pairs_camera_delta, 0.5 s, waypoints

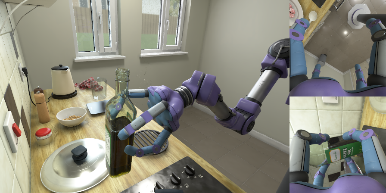R -58 86 395, -85 43 -31, 50 85 -19, 73, tips 0 -46 177, 42 -10 176, -6 47 177, -45 13 176. L 743 36 99, -4 92 39, -54 -35 77, 195, tips 0 110 179, 110 0 179, 0 -110 179, -110 0 179. Camera 494, 4 -92 -39

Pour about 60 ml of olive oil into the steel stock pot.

R: position x=+0 y=-2 z=+0 rotation rx=-0.1 ry=+0.0 rz=+0.1 grip=-15 thumb thumb_x=+0 thumb_y=+28 thumb_z=-13 index index_x=-39 index_y=+11 index_z=-20 middle middle_x=+6 middle_y=-44 middle_z=-22 ring ring_x=+42 ring_y=-13 ring_z=-21 | L: position x=+0 y=+0 z=+0
